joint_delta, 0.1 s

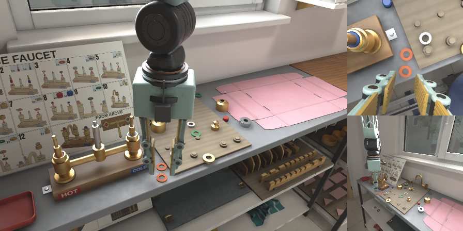R joints -39 50 123 1 7 69, 516 400 845, 0 0 -100, -50 -87 0, 39. Torso joints 231. Camera 109 617 1303, 71 -42 -56, -48 -87 5

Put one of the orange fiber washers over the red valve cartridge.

R500505499501496498500
